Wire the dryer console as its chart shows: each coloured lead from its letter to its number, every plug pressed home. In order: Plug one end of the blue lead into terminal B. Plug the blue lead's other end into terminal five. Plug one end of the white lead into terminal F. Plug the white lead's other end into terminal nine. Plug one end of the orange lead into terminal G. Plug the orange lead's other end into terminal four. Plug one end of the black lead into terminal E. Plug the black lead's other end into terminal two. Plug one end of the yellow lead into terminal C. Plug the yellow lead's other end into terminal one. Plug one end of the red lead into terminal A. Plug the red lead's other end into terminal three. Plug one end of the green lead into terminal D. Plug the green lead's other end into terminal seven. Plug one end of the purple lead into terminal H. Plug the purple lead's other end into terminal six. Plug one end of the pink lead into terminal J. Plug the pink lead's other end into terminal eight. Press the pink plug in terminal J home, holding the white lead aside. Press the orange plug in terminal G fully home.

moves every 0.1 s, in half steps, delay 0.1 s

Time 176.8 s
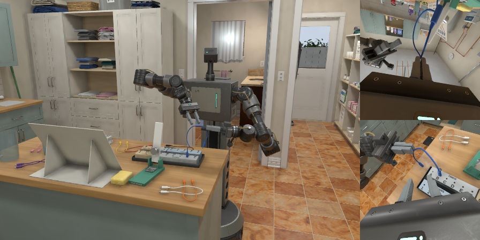C514 R522603641533567434411499455035e441546705 L535602619401486506494500400002e635644659

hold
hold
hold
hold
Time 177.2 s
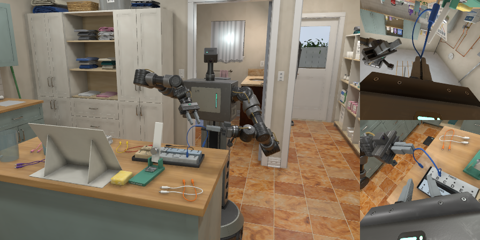C514 R522603641533567434411499454035e441546705 L535602619401486506494500400002e635644659

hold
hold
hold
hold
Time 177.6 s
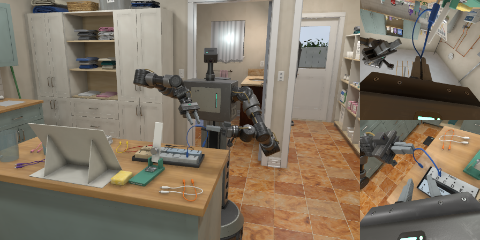C514 R522603641533567434411499454035e441546705 L535602619401486506494500400002e635644659

R503506497499500503500
R508516488496502506500
R517534473496502515500
R526548460494502522500
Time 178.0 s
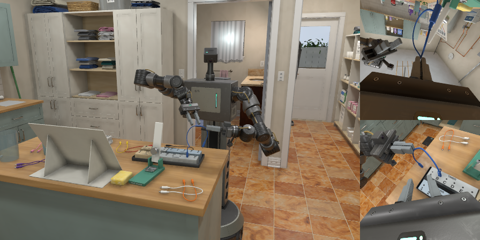C514 R522605640532567433411497455035e442546704 L534602619401486506494500400002e635644659

R533558451494502527500
R534562448493500529500
R528558449496500526500e586518458
R524552450498502520500
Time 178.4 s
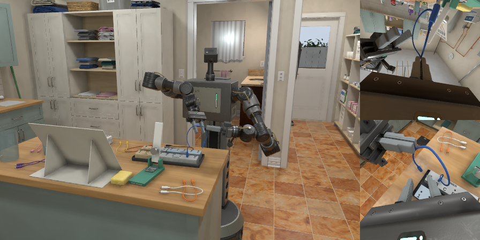C514 R529616631519569430413479456035e458550694 L535602619401486506494500400002e635644659

R517540453497502514500
R510530458499500507500
R504516470
R501508482
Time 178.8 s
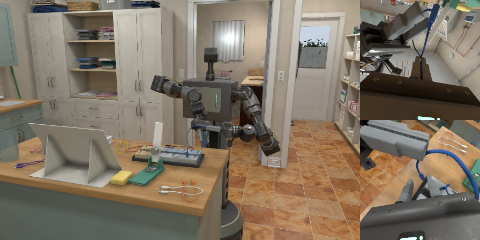C514 R533625621511570429415469457035e470555689 L535602619401486506494500400002e635644659

R499502494
hold
hold
hold
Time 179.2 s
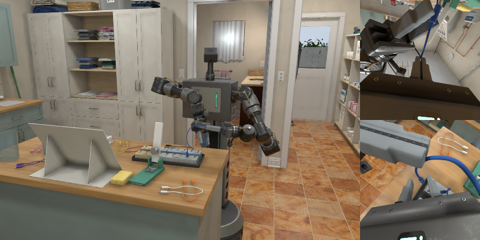C514 R533626618511570429415469457035e470556688 L535602619401486506494500400002e635644659

R500500500
hold
R500500500500500500464
hold
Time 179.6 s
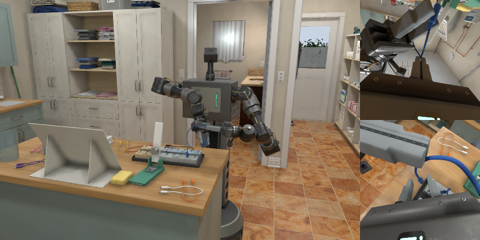C514 R533626618511570429415470457035e471556688 L535602619401486506494500400002e635644659

hold
hold
R501498502
hold
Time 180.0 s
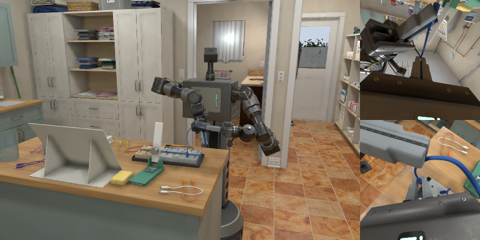C514 R533626618511570429415470457011e471556688 L535602619401486506494500400002e635644659

hold
R500500500
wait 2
L500500500500500500540
L500500500500500500540
L500498500500500500540
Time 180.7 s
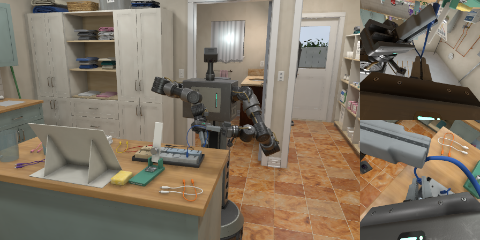C514 R533626618511570429415470457010e471556688 L535602619401486506494500400002e635644659

L501498502500500500540
L499500503500500500530
hold
L499500503
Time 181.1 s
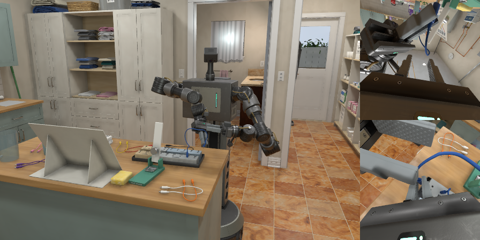C514 R533626618511570429415469457010e471556688 L535602619401486505495500400047e635644659

L499500503
hold
L503500503
L514500503
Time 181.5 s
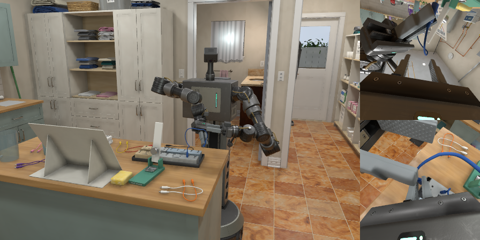C514 R533626618511569429415469457010e470556688 L535602619401486505495500400049e635644659

R495500502502498499500 L534502503
R484498509501496497500 L554502498
R462496523501490493500 L567494493504500498500
R439494535502482488500e392504538 L568476486510498498500
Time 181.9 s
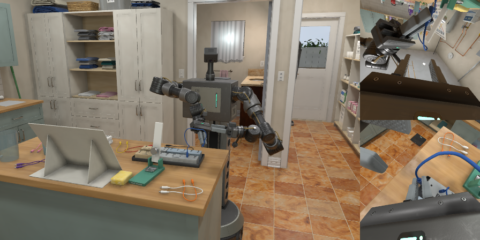C514 R531626620514570429416470455010e468556689 L543602619401486505494501400050e640643661

R415494550504474485500e355510563 L558448477522496495500
R399492559507470482500e342518584 L544422470532494493500
R395490563509468481500e349526599 L533400461539494494500
R394492566510466483500e363526610 L533388455545492493500
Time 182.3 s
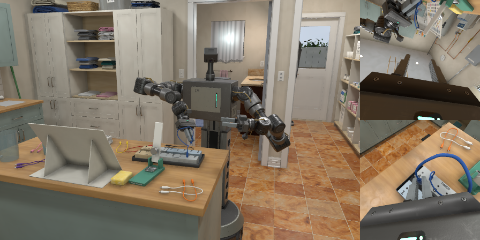C514 R513625630533570436423481440010e441558701 L555590613401489500498518402050e648636659

R395492565510466483500e390522607 L530384454548490494500
R401496563511468484500 L529388457550488495500
R415506555512472488500 L529406466553486497500
R437520541511476491500 L527430477558486499500
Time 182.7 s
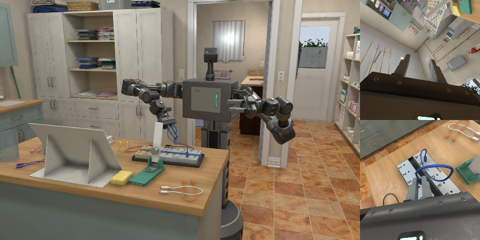C514 R492623643554569451437494422010e417563722 L561567604401494490506551414050e649620647

R469540520508484494500 L525462493564484501500
R495554502 L526482504567480504500e531476506
R507552495502498499500 L523498512568478505500e536484513
R507540495 L522502516571478508500
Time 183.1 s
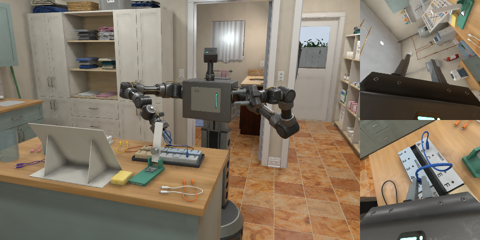C514 R486632646560569460445500417010e413568727 L566559603403501476514584447050e653611645

R502524499 L521502513570476511500e537478514
R499510503 L522500501568476512500e541468515
R499502503 L526502475567474514500e529468507
R502500499 L532502449569472518500e517468499
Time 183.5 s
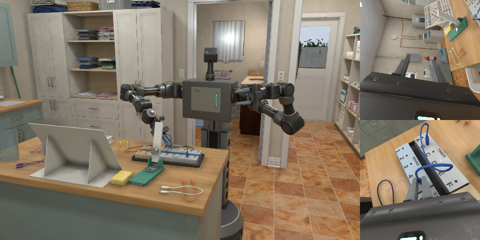C514 R487636646561569460445500417010e413572726 L571560605408509462511599497050e661606648

R501500497 L535504421568472521500e517462499
L536504403564470522500e505458491
L540502395563468525500
L538502396561468526500e485464480
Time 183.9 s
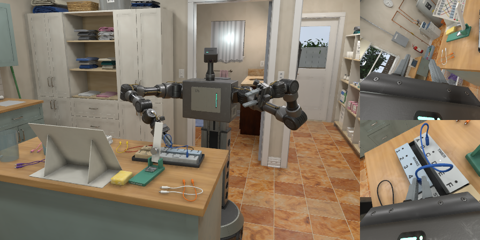C514 R487636646560569460445500417010e413572726 L578561587415517449492589544050e663599647

L536504397560466528500e488460483
L539502400559462531500e477462477
L542502412557462532500e481462482
L541502423556462532500e485460485
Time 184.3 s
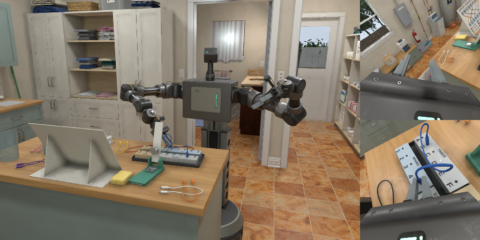C514 R487636646560569460445500417010e413572726 L587561566425524439461558571050e660591643

L542500431552462534500
L541502439547462534500e486468489
L536502447542466532500e490468491
L530500459533472525500
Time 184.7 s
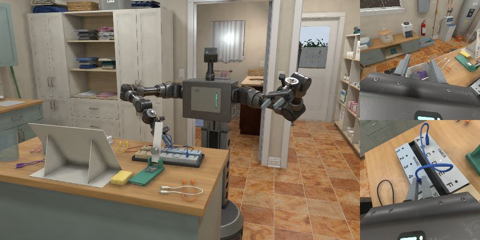C514 R487637646560569460445500417010e413572726 L596562552436531430432517571050e657584640

L516500476520482515500
L508500488510490509500
hold
L502498499
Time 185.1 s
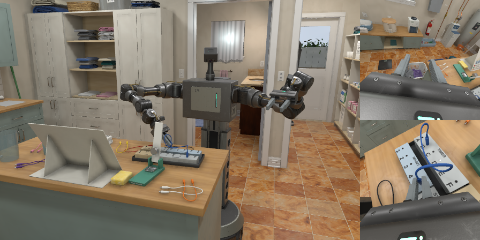C514 R487637646560569460445500417010e413572726 L599562548440534428423500564050e655580639

hold
L500500500
R500502500
R500504500
R501508502
R501514502
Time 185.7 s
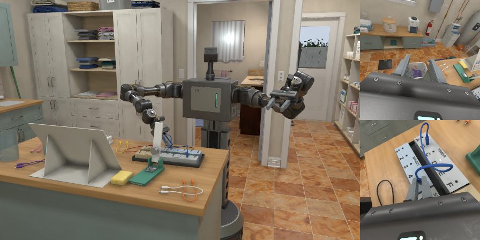C514 R487637646560569460445500417010e413572726 L599562548440534428423500564050e655580639

R501522502
R501526502
R501530502
R503528501
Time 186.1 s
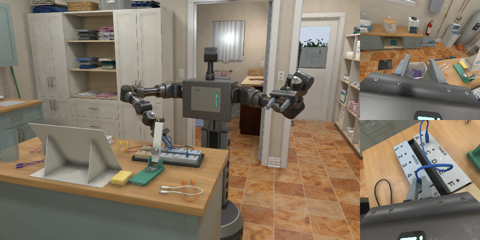C514 R487639646561568459445499417010e413574726 L599562548440534428423501564050e655580639

R503520501
R503510501
R503504501
R503502501
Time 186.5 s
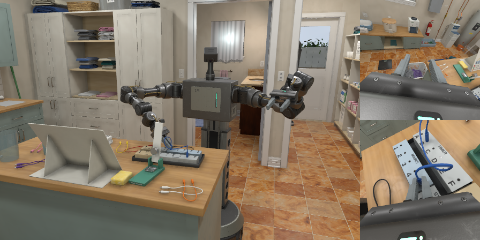C514 R487640646561568459445499417010e413575726 L599562548440534428423501564050e655580639

hold
hold
R503502501500500500512
hold
hold
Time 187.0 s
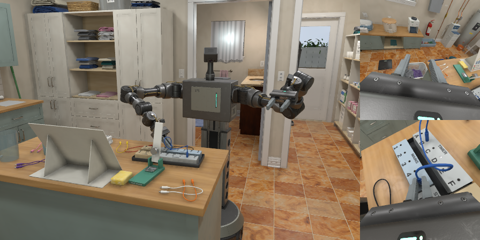C514 R487640646560569460445500417010e413575726 L599562548440534428423501564050e655580639

hold
hold
R498496501
R496490502e501488502
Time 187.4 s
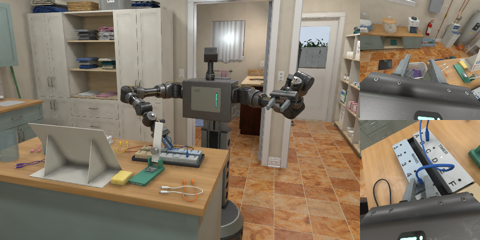C514 R487641646560569460445500417022e413575725 L599562548440534428423500564050e655580639

R493474503e500474504 L498500501
R492456506e496468511
R485428511
R479412516
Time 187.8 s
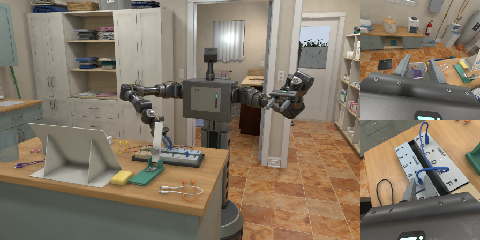C514 R486635646560569460445500417022e413571727 L599562547440534428423501564050e655580639

R472392516 L501498502
R473386518
R479380516e499430533
R485378511e506428528
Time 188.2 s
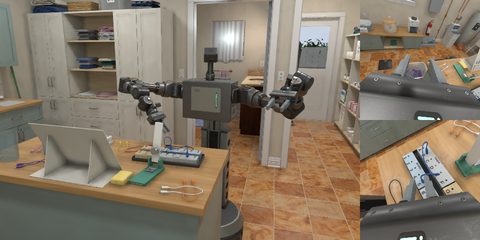C514 R481615650560569459444500417022e410560734 L599562548440534428423501564050e655580639

R491372504e513428520
R496372502e519430514
R498374501
R491380500499504498500
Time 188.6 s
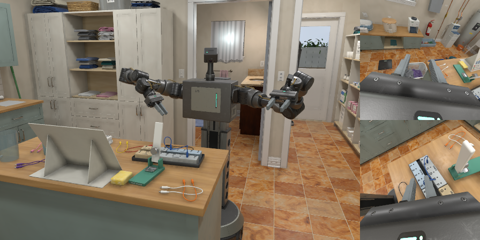C514 R479588651560569460445500417022e412545739 L599562548440534428423501564050e655580639

R472400501498516495500
R449424503493532490500 L500498500
R417456504487548486500
R391478506483560486500e456532589
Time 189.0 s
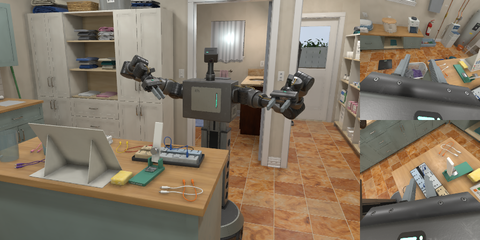C514 R473567651557566451435500424022e413537745 L599562547440534428423500564050e655580639

R379490507478566485500e458538595
R377492508476570489500e465540590
R376494511474570491500e473538577
R380494511475568493500e481530563
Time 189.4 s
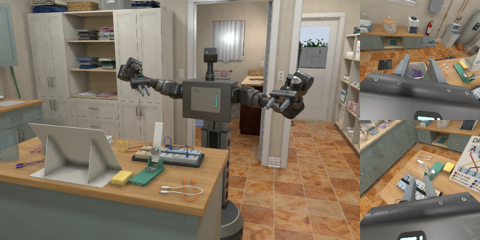C514 R449564652534551421408500461022e404544763 L599562548440534428423501564050e654580639

R394496511477560497500
R413496510482548499500
R444498507489530500500
R473500503495516502500
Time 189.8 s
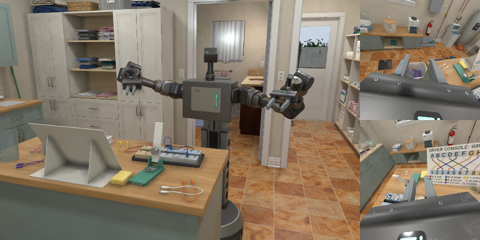C514 R427562654498537407400500502022e401550773 L599562548440534428423501564050e654580639

R491500500
hold
hold
hold
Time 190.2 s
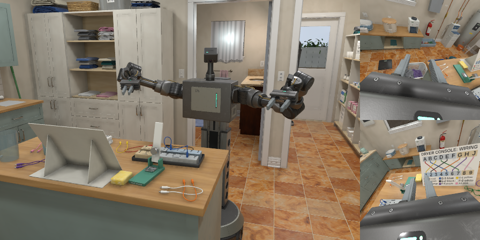C514 R423562655491534407400500509022e401550774 L599562548440534428423501564050e654580639

B500500498
B500500490
B500500475
R497500503 L494500501 B500500459
R493502505499500498500 B500500446
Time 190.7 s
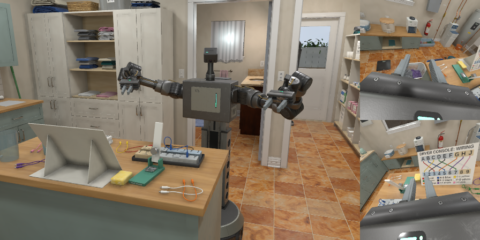C514 R420562659488534407401499513022e402550779 L592562546437534430425500567050e650580636

B500500436
R497500503 L496498502 B500500430
R502498504 L498498501 B500500429
B500500432
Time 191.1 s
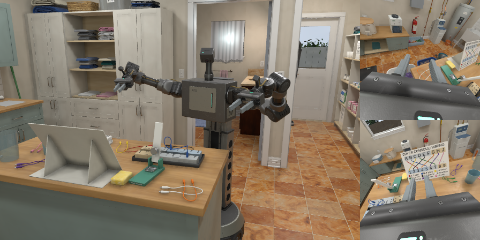C514 R402563686472534410405500530022e406551807 L551562544426534442439501579050e625580621

B500500440
L503500501 B500500452
R501498497 B500500466
R502498495 L507500497 B500500482
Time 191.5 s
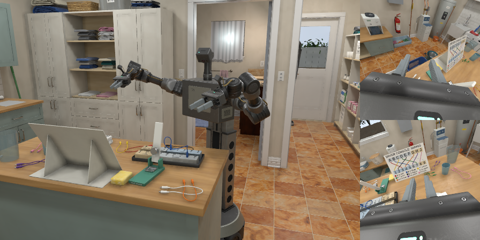C514 R390563716456534417412500547022e416551834 L511562549417534456454501589050e597580611

R504500494 L507500497
R504500494 L507500497
L504502498
hold
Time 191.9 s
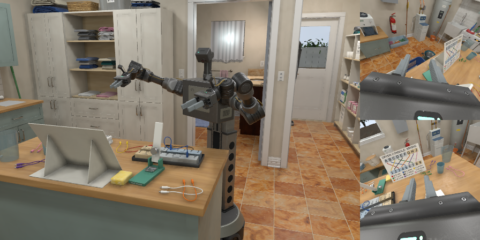C514 R389562721453534418413500550022e419551838 L505562550415534459457501590050e593580610

hold
hold
hold
hold
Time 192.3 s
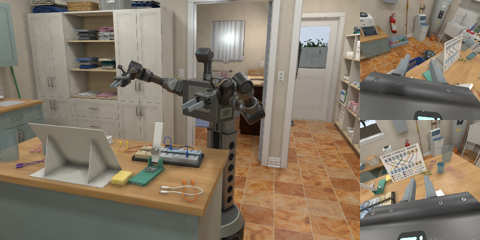C514 R389563721453534418413500550022e418550838 L505562551415534459457501590050e593580610

L500506500
L500518500503500497500
L501546502505500491500
L503574501506500484500
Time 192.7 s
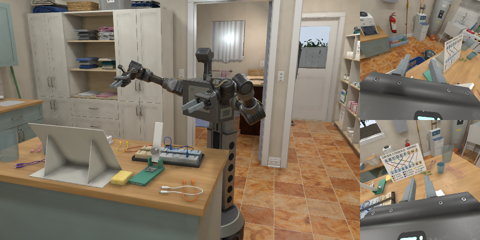C514 R389562720453534418413500550022e418550838 L505564550416535459457500590050e593581610

L504604500510500478500e514516503
L504626500513500475500e514516503
L505636502513500475500
L503634503513500475500
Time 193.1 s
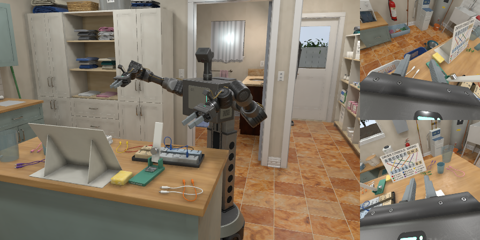C514 R389562720453534418413500550022e418550838 L506584550422549462456500590050e596584611

L505636502514500472500
L503634503512500473500
L505628502511498476500
L505618502509498481500
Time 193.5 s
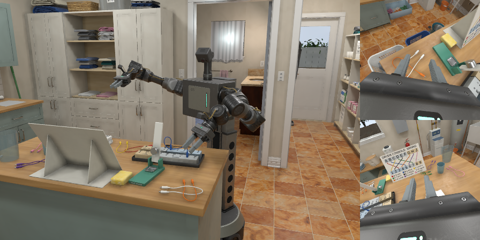C514 R389562720453534418413500550022e418550838 L506612551433566468457500590050e593590611

L503596503506500489500
L503572501502500495500
L501542502501500497500
L501520502
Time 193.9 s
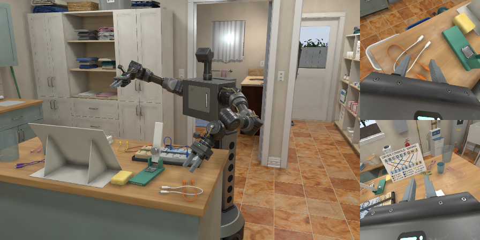C514 R389563720453534418413500550022e418550838 L507633551439574471456500590050e591597612

L500506500
L500502500
hold
hold
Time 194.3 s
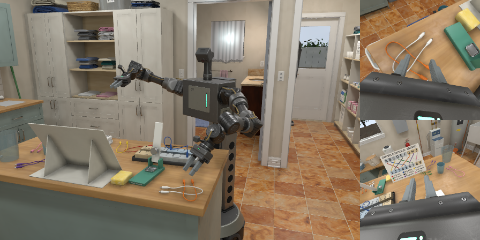C514 R389562720453534418413500550022e418550838 L507636551440574471456500590050e591598612

L494506496500500500496
L486516493
L472532486500500500496
L461544480
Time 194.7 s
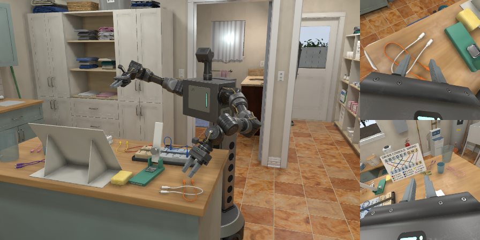C514 R389562720453534418413500550022e418550838 L505638550440574471456500590045e589599612

L457550477498500501496
L465548480
L479540487498498501496
L493530494500498500496
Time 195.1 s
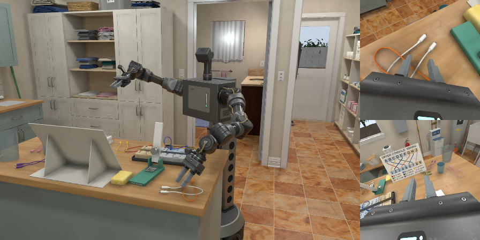C514 R389563720453534418413500550022e418550838 L497649546440574471457500590042e579600613

L499520498
L500510500500500500496
L500504500500500500496
hold
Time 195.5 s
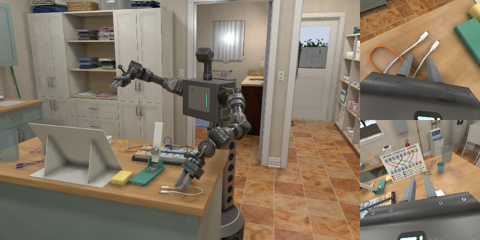C514 R389562720453534418413500550022e418550838 L497652545440574471456500590033e577602614

L498500501500500500496
hold
L500500500500500500496
hold
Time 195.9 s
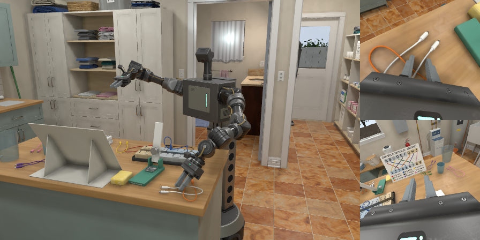C514 R389562720453534418413500550022e418550838 L497652545440574471456500590025e577602614

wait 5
L502500499500500500496
hold
L500500500500500500496
L500500500500500500496
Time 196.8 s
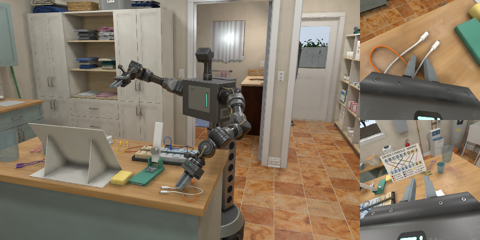C514 R389562720453534418413500550022e418550838 L497652545440574471456500590021e577602614

hold
L500500500500500500496
L500502500500500500496
L500500500500500500496
